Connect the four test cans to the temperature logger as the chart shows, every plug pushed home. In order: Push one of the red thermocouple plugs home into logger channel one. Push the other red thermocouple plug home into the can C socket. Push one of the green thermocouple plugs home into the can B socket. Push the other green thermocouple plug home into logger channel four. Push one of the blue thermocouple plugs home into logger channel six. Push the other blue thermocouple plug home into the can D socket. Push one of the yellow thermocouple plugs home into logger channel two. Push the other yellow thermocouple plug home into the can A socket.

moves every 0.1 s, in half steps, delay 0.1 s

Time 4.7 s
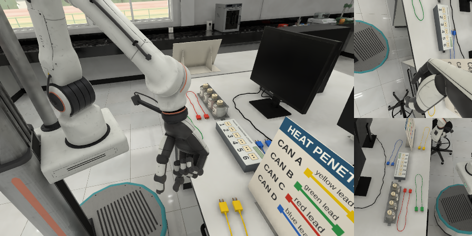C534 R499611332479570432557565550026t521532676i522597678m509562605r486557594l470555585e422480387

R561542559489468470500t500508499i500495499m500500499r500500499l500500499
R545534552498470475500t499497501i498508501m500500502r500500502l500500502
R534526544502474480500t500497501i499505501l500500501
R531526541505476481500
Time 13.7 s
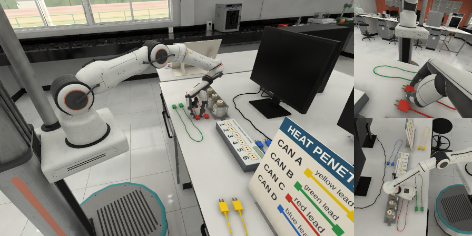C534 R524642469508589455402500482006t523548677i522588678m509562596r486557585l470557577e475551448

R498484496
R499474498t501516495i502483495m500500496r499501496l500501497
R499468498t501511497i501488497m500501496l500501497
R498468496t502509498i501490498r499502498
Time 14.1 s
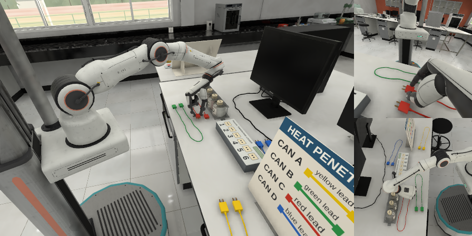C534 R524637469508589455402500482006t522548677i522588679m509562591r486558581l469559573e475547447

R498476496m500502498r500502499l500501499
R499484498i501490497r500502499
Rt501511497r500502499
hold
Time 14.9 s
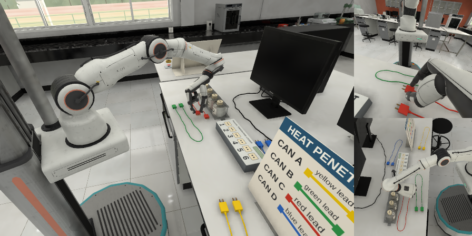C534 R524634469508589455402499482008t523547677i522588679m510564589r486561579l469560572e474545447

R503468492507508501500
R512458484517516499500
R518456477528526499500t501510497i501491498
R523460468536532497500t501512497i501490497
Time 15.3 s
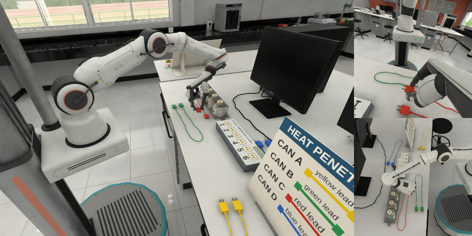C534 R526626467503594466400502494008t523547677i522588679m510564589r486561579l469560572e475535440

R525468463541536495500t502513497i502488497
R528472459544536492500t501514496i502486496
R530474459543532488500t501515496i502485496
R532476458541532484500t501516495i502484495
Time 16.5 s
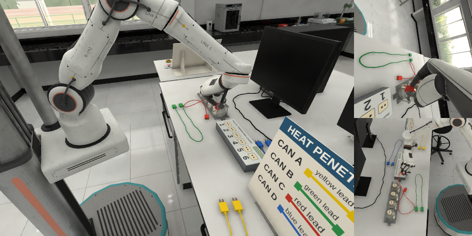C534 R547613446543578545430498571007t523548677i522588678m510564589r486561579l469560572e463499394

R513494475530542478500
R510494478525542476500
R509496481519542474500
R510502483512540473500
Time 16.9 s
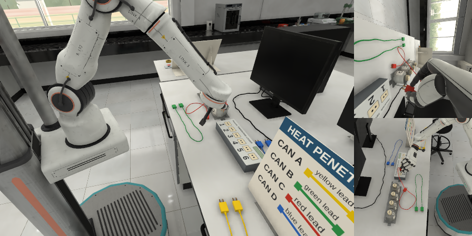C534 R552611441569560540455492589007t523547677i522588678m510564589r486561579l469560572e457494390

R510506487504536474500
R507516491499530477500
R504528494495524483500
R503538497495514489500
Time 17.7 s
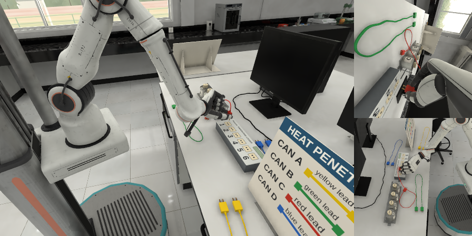C534 R556621437587545518480500598008t523547677i522588679m510564589r486561579l469560572e460496393

Rm500500501r500500501l501499501
Ri501492498m500499502
Rr500499501
hold
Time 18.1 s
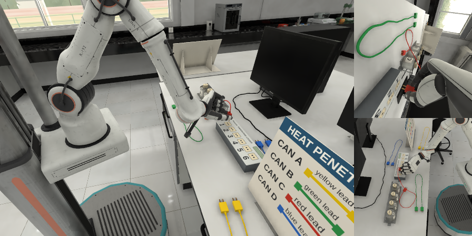C534 R556622437587545518480500598007t523547677i522589679m510563591r486561581l469559573e460497393

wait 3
R498498501
hold
R498498501
hold
hold
R498510501497504499500t500509497i501491497
R496520500497506497500t501510497i502490497m499501500
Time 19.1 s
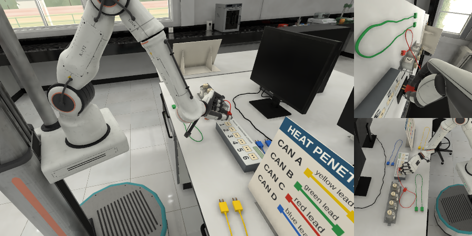C534 R556622437588545518480500598007t523547677i522589679m510563591r486560581l469559573e461497393

R496520500t501511497i502489497m500501499r499501499
R497512499t501510497i501490498l500501499
R497508499m500500499
R497506499
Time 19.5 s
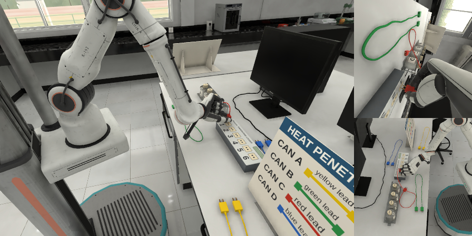C534 R556626437588544515482501598008t523547677i522589679m510564590r485561580l469559573e463499394

R498506501
R500506500
R498504496
R499504494t502511497i502489497m500500499r500500499
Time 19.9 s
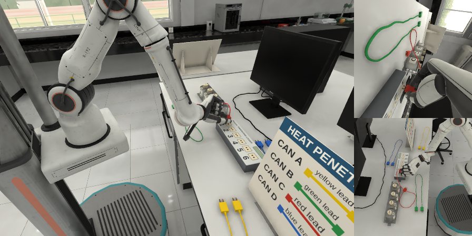C534 R556627437588544515482501598008t522547677i522588679m509564590r485561580l469560572e464499394

R498506501t502513497i502487497
R498506505498500501500t502515496i502486496
R500504500t503517495i503484495
R501504493t504518495i503483495
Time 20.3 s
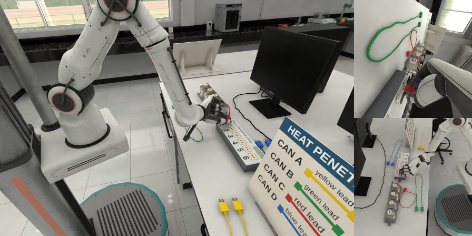C534 R555628437588544515482502598007t521548677i522588679m509564589r486561579l469560572e465500394

R499504498t504520494i503481494
R497506503
R500504500
R501502493r500501500
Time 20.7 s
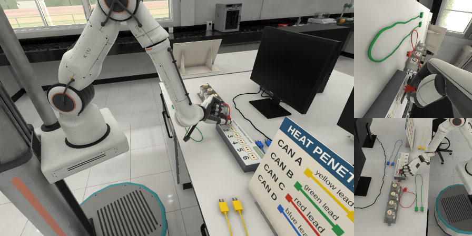C534 R555628437588544515482502598007t522548677i522588679m509564589r486561579l469560572e465500394

R500502496
R500504500
hold
hold
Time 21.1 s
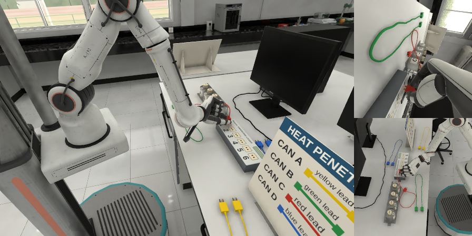C534 R556628437588544515482502598007t522548677i522588679m509564589r486561579l469560572e465500394

R500502500
Rt504523493i503478493
R498504501t505527491i505474491
R499506503t505528490i505473490
R501506497
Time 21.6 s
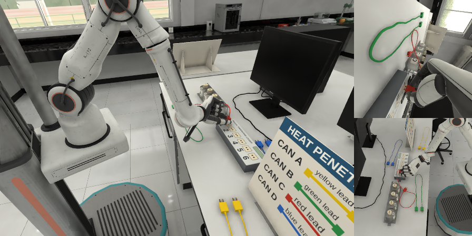C534 R555629437588544515482502598006t522548677i522588679m509564589r486561579l469560572e465500394

R502508490
R500510496
R499510503
R499510498
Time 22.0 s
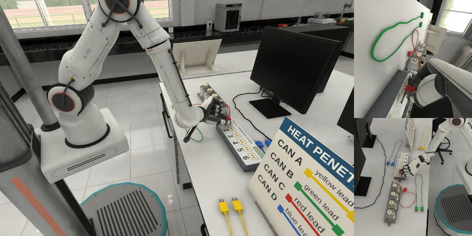C534 R555629437588544516482502598006t522549677i522588679m509564589r486561579l469560572e466501394

R501512493
R501512497
R501514502
R501516497
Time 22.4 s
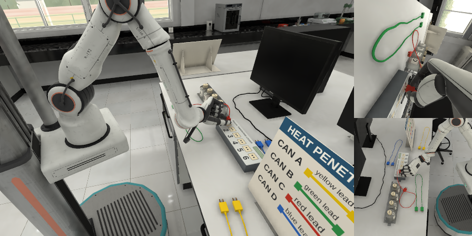C534 R555629437589544516482502598006t521549676i522589679m509564589r486561579l469560572e466501394

R503514492t503526491i505471490
R502516495
R502514499
R502514499
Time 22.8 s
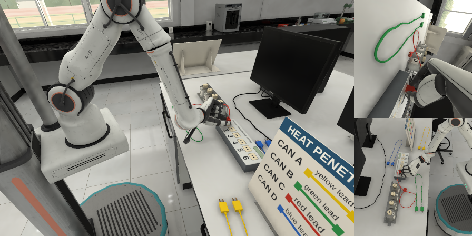C534 R555630436589544516482502598006t521549676i523589679m509564589r486561579l469560572e467502394

R503514497
hold
R503512497
hold
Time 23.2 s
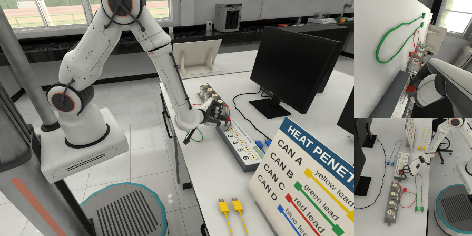C534 R555631436589544516482501598005t519550676i523589679m509564589r486561579l469560572e467502394

hold
R500504500500500500500
R498498501t503520494i502478493
R498498501t500507498i500492498
R498500501t499500500i500501500
Rt500499500i501502500
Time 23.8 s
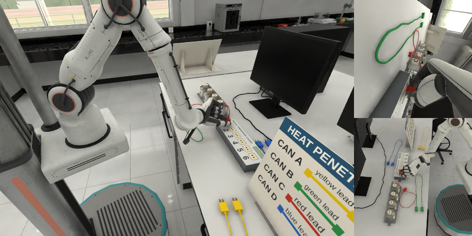C534 R555631436589544516482501598007t519548677i522589679m509564589r486561579l469560572e467502394

Rt500499500i501502500
Rt500498500i500502500
Rt500494500i499504500m500499503r500499502l500499502
Rt502491499i499504499m500499508r500500505
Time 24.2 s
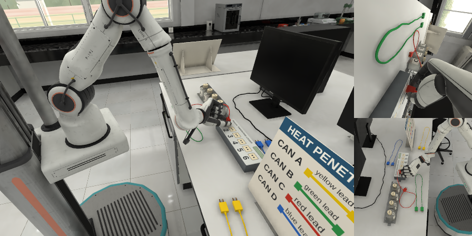C534 R555631436589544516482501598012t519545677i523593679m509563589r486561580l468559573e467502394

Rt502494500i499501499m500498512r500499506l501498505
Rm499499510r500495507l502497508
R497496499m499500507r500496506l501499505
R485486496r500498506l500501504
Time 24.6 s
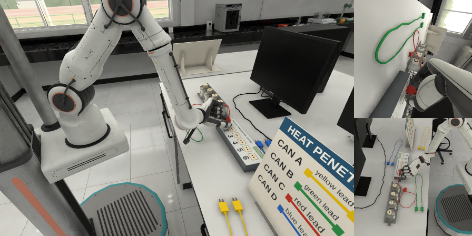C534 R555631436589544516482501598018t521539677i522595678m509561602r486557589l469556580e467502394

R471474493t500497500i499502500m500500503r500501505l500500502
R453458488t500496500i499503500m500500503r500500503l500500502
R442448486502504504500r500500502l500499502
R445446498508514518500i500501500l501499502
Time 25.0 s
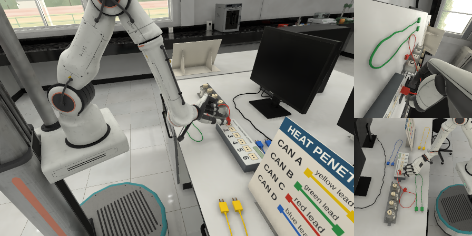C534 R546622434588544515483501598023t521535677i521598678m509561605r486557593l469557583e457494393

R457454512517526534500
R474468525522536545500l501499501
R487478530526542550500
R494484531528544549500
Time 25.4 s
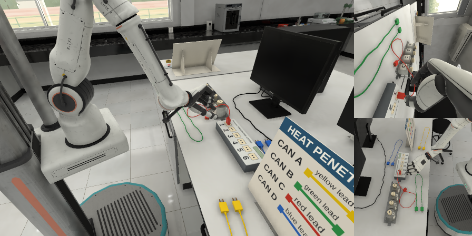C534 R539617438576565505506486599024t521535677i522598678m509561606r486557594l470555584e443486395

R496486530527544547500
R498486531526546545500
R498488531526546545500
R497490532524548544500
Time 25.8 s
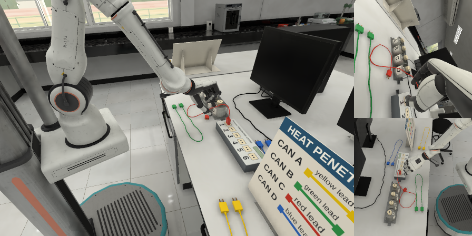C534 R537615445544590500551475582024t521535677i522598678m509561606r486557594l470555584e434483399

R497490534518550542500
R496492537515552539500
R496494535513552534500
R496494521507536521500
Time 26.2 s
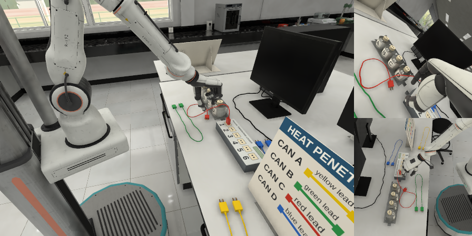C534 R535615453514599501584487552024t521535677i522598678m509561606r486557594l470555584e432483403

R500494509504518509500
R499496503502510505500
R497498503502508504500
R498498505502508504500
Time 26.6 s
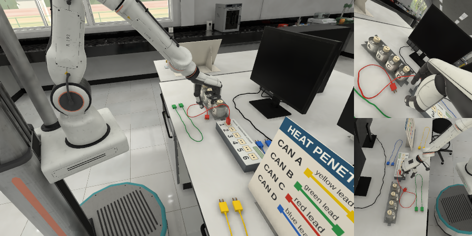C534 R534615455508600502590492542024t521535677i522598678m509561606r486557594l470555584e432483404

R502498504502510504500
R503498503503510501500
R501498502503510501500
R497498503501510502500
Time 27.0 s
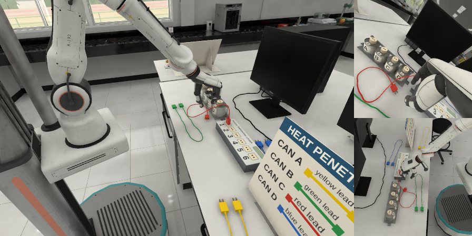C534 R535615456505600504593494537024t521535677i522598678m509561606r486557594l470555584e433483405

R498498505501512502500
R500498504502512504500
R498500505502512505500
R499502513508530509500
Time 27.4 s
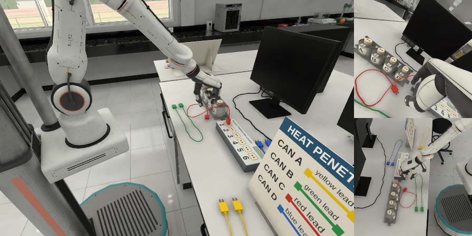C534 R534615458502600505596497527024t521535677i522598678m509561606r486557594l470555584e433484406

R499504522513552514500
R500508524515564515500
R500510524519568514500
R501512523519568509500
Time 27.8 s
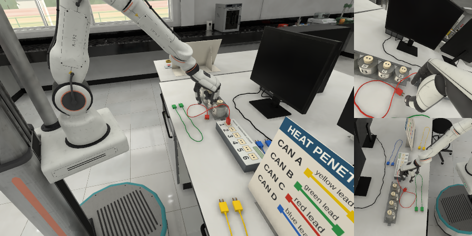C534 R534617464496598518598507482024t521535677i522598678m509561606r486557594l470555584e436486411

R501514522518566507500
R498518520518564507500
R498520520518562505500
R498526520514556503500
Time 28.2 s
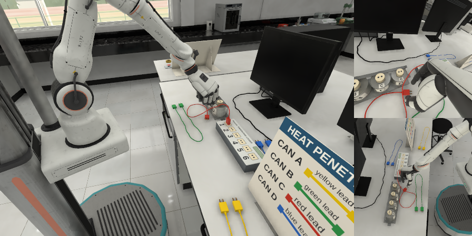C534 R535621469504594533577518439024t521535677i522598678m509561606r486557594l470555584e440489417

R499528518512548501500
R499530513509536500500
R500530511506526499500
R500528504504516500500
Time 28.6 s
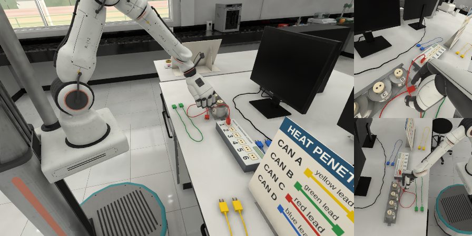C534 R536628473515592537556523420024t521535677i522598678m509561606r486557594l470555584e444493424

R499520503
R498510501502502499500
hold
R499500498
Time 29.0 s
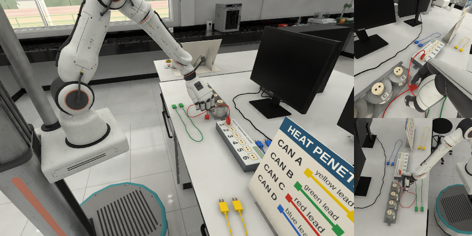C534 R536631474516591538553525419024t521535677i522598678m509561606r486557594l470555584e446495426

hold
hold
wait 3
R504508500
R510520502
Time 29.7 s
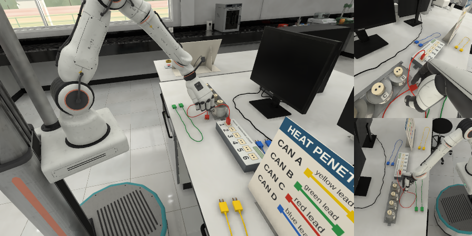C534 R536632474516591538553524419024t521535677i522598678m509561606r486557594l470555584e447495426

R508528503
R503528501
R499524498
R498520496
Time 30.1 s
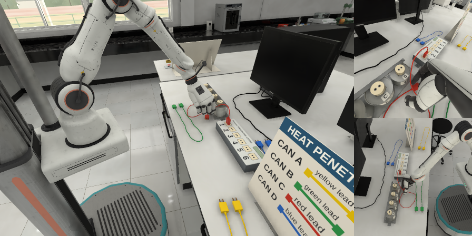C534 R537638475516591538553525419024t521535677i522598678m509561606r486557594l470555584e450499429

R499514498
R495512498
R488506497
R478500494500498500500
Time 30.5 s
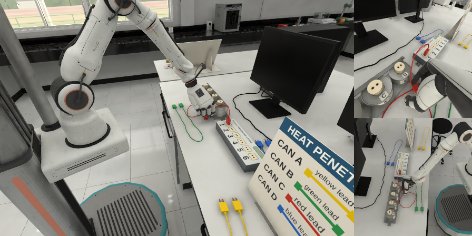C534 R536640474516591538553524419023t521535677i522597678m509561606r486557594l470555584e451499430

R475500493i499501500
R473500494500500500500
R475500493
R473500492
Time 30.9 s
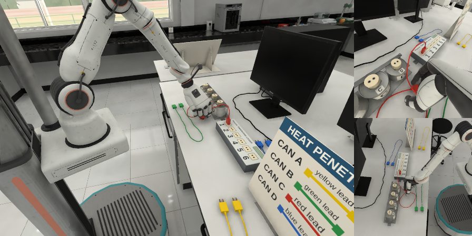C534 R531640473516591538554524419023t521535677i522597678m509561606r486557594l470555584e448497429

R475500493
R473500494i499502500
R473500494
R474500492
